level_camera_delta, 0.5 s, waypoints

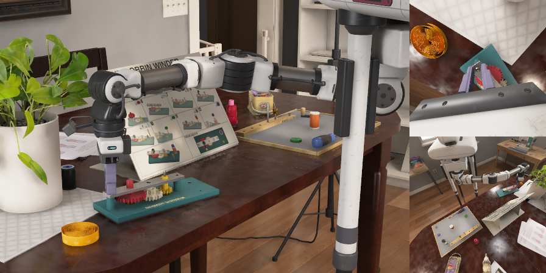R -212 513 1410, -2 100 1, -23 -1 97, 18. Base. Camera 583, 0 27 96, 100 1 0

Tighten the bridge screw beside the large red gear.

R498500500501444499500 B500500500
